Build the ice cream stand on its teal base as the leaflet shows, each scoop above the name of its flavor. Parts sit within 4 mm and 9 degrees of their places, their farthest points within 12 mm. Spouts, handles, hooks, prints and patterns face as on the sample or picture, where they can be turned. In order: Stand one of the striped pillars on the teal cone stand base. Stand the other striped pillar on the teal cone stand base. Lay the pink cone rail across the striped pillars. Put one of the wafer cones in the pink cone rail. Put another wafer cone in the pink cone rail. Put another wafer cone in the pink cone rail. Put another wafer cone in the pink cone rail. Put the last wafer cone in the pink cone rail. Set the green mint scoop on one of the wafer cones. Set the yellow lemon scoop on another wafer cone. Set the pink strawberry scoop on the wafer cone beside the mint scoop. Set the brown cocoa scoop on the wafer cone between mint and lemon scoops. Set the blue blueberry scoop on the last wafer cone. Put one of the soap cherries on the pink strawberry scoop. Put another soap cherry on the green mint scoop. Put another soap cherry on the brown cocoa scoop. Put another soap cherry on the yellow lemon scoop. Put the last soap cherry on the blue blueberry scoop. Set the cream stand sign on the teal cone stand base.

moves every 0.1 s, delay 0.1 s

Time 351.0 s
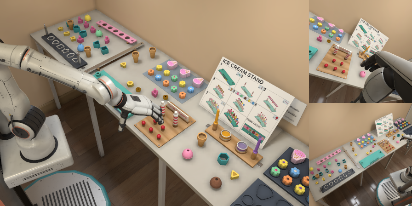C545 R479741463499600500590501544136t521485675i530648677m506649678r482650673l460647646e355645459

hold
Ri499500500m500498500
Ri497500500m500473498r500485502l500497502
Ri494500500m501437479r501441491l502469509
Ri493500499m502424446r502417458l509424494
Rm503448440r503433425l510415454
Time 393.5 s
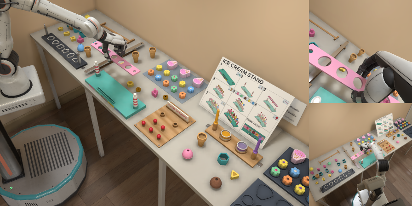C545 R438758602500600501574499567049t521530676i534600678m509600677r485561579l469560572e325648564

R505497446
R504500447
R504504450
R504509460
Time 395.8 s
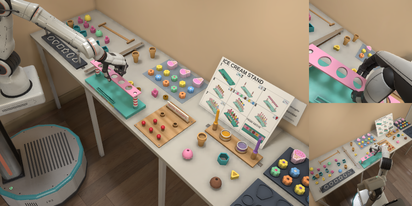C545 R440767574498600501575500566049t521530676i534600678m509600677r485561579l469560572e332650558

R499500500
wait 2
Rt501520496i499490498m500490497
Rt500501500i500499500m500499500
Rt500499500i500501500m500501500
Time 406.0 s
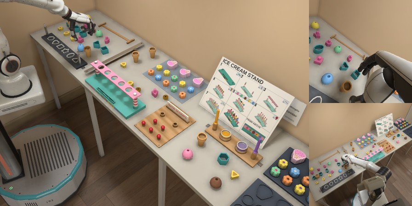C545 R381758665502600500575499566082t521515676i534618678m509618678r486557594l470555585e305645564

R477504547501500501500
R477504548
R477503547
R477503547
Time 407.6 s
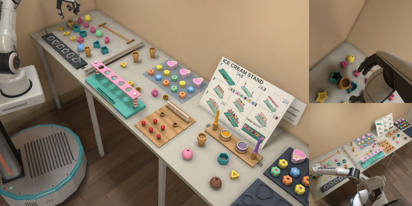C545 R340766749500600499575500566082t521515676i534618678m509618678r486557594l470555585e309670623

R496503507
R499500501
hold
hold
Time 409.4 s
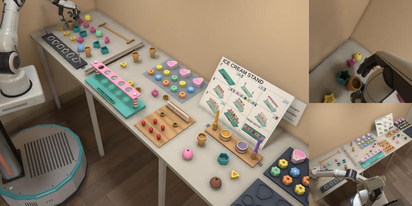C545 R338781753499600500575500566062t521524676i534608678m509608678r486557594l470555585e309678630

R500504499t500503500i500495500m500495500
Rt500503500i500495500m500496500
Rt500503500i500495500m500496500
Rt500503500i500495500m500496500
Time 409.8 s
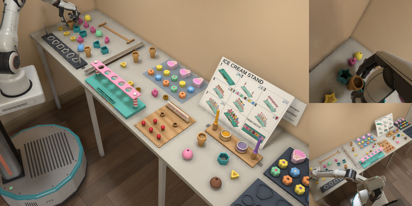C545 R338783753500600500575500566051t522528676i534600678m509601678r486557594l470555585e309679631

Rt500504500i500495500m500496500
Ri500495500m500496500
Rt500504500i500495500m500496500
Rt500504500i500494500m500496500
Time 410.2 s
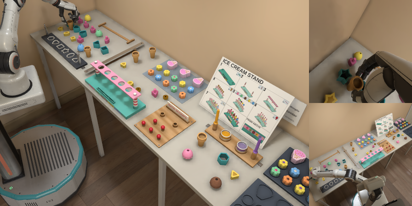C545 R338783753500600500575500566043t522532676i534595678m509597678r486557594l470555585e309679631

Rt500499500i500500499m500496500
Ri499501499m500496500
Rm500496500
Rm500496500
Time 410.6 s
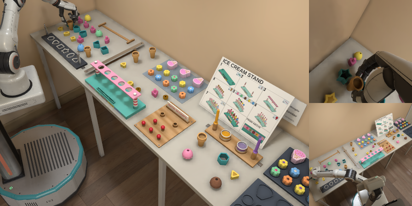C545 R338783753500600500575500566041t521531676i534595678m509591678r486557594l470555585e309679631

Ri500501500m500496500
Rt500502500m500501500
R499497499t500507499i500498500m500499499r500500498l501500498
R499489499t501512498i500496499m500497498r500500496l501500496
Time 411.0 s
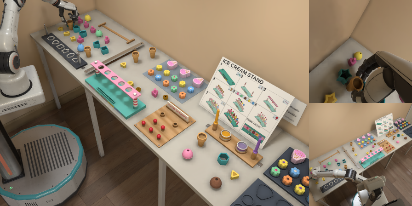C545 R338783753500600500575500566040t522531676i533596678m509590678r486557594l470555585e309679631

R500479498t501512498i500495499m500494498r500500496
R503465494t500509499r500500496l501501496
R506456488t500509499r500500496l501501496
R510455479t500510498i499495499m499494498r500500496
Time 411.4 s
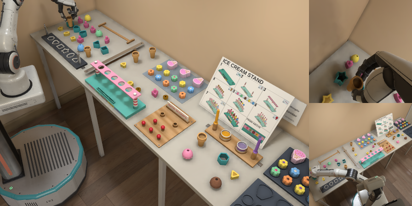C545 R339772751500600501575500566037t522534676i534594678m509590678r486557589l470556580e309675628

R514460470499500500500t501512498i499494499m499492498r500501496l500501497
R519469463r500501496l500501497
R522477457
R524486454r499501496l500501497
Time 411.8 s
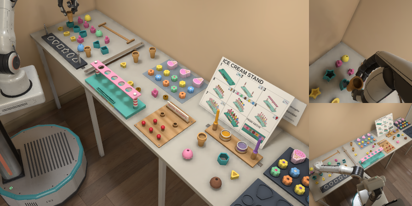C545 R346756738500600501575500566036t522534677i534594678m508589678r486557584l470557575e310663615

R523491454499500501500
R523494453
R524495451t500513498r500502499l500501499
R524496452
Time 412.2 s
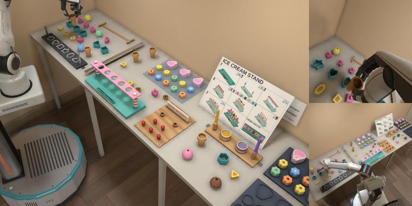C545 R357753717499600501575500566036t522533677i533594678m508588678r486558581l469558573e312654599

R524496453
R524495453498500500500m500494497r499502499
R524495452
R524495453
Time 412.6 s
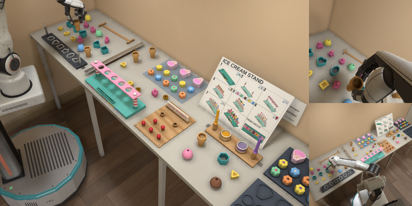C545 R369751694499600500575501566036t521534677i534594678m508589678r485561580l469559572e311647580

R524496453
R524496452
R524495452
R524495453
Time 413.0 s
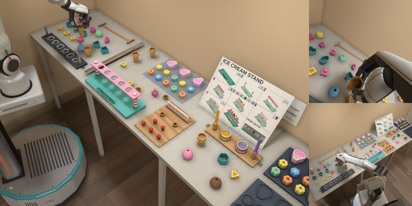C545 R380750673499600500575501566036t521534677i534594678m508589678r485561580l469559572e307645568

R524495452
R524495453499500501500
R525495452
R524496453498500500500
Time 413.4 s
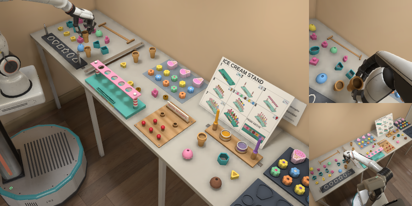C545 R389748655497600500575502566036t521534677i534594678m508589678r485561580l469559572e303645562

R524496453
R524496453
R525496452
R524496452
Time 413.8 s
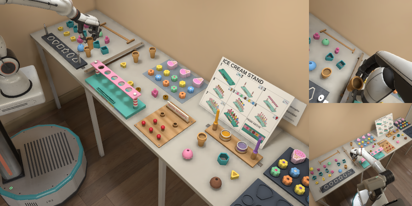C545 R400747635497600499575502566036t521534677i534594678m508589678r485561580l469559572e299645559

R524497452
R524498453498500500500
R524500453
R523505455
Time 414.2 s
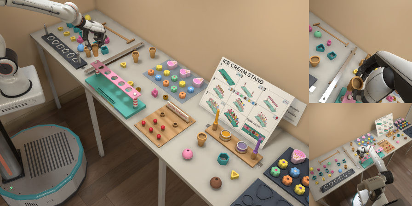C545 R411745614497600499575503566036t521534677i534594678m508589678r485561580l469559572e298645560

R521509459
R514513472
R507514485
R502509494
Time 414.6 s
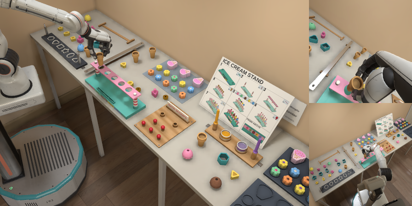C545 R419750599497600499575503566036t521534677i534594678m508589678r485561580l469559572e304645562

hold
hold
hold
hold
